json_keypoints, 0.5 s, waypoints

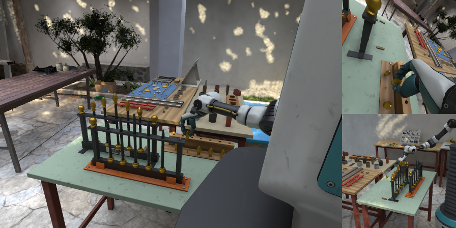R 477 -539 127, 1 0 -100, 99 -15 1, 16, tips 15 28 125, 24 58 126, 6 61 125, -10 40 60, -21 40 54. Base. Camera 57 250 585, 51 -77 -38, -82 -57 4
{"arm": {"points": [476.2, -538.2, 246.6, 458.9, -535.8, 126.5, 494.8, -541.3, 126.7], "thumb": [14.9, 28.3, 124.5], "index": [23.6, 58.4, 125.7], "middle": [6.5, 60.8, 125.1], "ring": [-9.9, 39.8, 59.6], "little": [-21.0, 39.6, 54.1]}, "base": [0.0, 0.0, 0.000]}

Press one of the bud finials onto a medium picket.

{"arm": {"points": [519.8, -479.9, 350.7, 509.5, -479.4, 230.8, 529.8, -480.5, 230.7], "thumb": [18.9, 59.4, 112.5], "index": [21.2, 43.0, 119.8], "middle": [5.1, 46.4, 118.2], "ring": [-9.8, 41.2, 56.9], "little": [-21.2, 40.6, 51.8]}, "base": [0.2, 0.0, 0.000]}
